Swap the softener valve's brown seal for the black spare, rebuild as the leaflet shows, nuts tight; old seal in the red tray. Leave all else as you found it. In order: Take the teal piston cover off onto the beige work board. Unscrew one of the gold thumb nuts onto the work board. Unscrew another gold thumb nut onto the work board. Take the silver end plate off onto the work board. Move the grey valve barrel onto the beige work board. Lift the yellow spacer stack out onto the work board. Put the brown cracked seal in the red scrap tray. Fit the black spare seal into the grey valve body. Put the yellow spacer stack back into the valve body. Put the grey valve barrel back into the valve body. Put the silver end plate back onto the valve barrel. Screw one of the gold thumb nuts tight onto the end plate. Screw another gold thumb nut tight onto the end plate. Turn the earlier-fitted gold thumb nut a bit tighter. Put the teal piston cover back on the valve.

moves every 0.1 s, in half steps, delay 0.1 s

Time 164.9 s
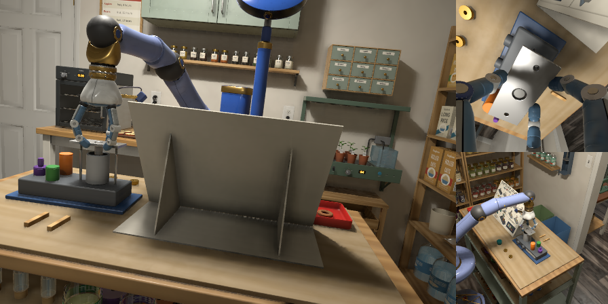C511 R428539436500600500492500400055t500455647i525518645m476518645e450486514

R500512500
R500514500
R500514500
R500512500
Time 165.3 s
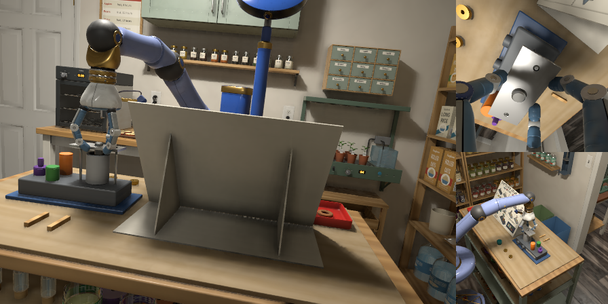C511 R428542436500600500492500400054t500455647i525518645m476518645e449486514

R500510500
R500510498
R500506498
R500502500
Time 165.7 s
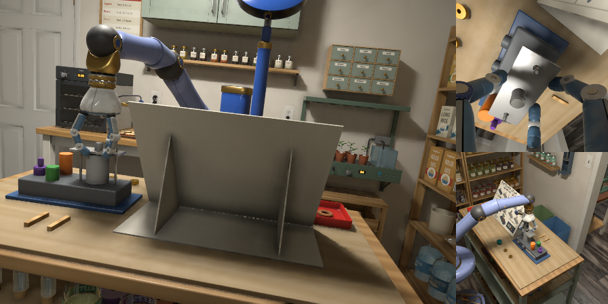C511 R428545436500600500492500400054t500455647i525518645m476518645e449486514

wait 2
Rt500511498i497495498m504494498
Rt500504500i499498500m501498500
Rt500499500i501500500m499500500
Rt500499500i501501500m499500500
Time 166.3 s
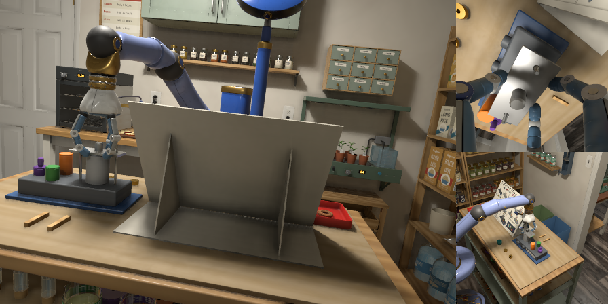C511 R428545436500600500492500400055t500455647i525519645m477519645e449486514

Rt500498500i502501500m498501500
Rt500498500i502501500m498501500
R500500500t500495499i507503500m492503500
Rt500494500i512504501m486505501
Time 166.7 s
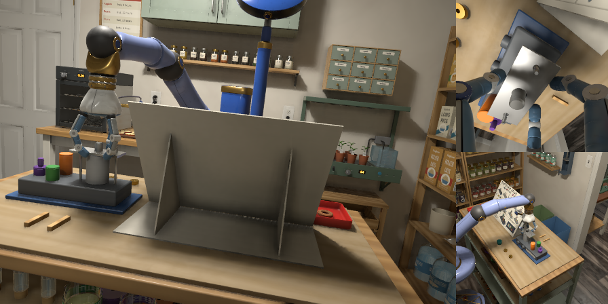C511 R428545436500600500492500400061t500452647i527520645m474520645e449486514

Rt500498500i512503501m487504501
Rt500501500m491502501
R500496500t500504500
R500470500t500504500
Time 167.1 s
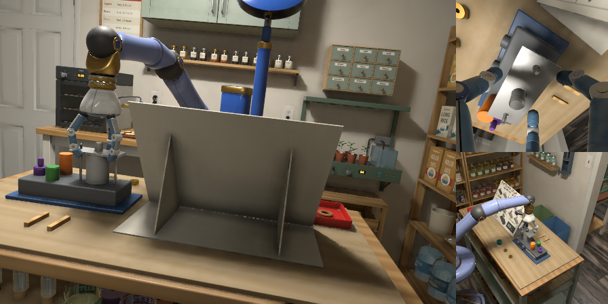C511 R428545436500600500492500400079t500448647i539523646m461524646e449486514

R500446502i501500500m499500500
R504440514500492500500
R506450530502484500500
R510466561502470500500
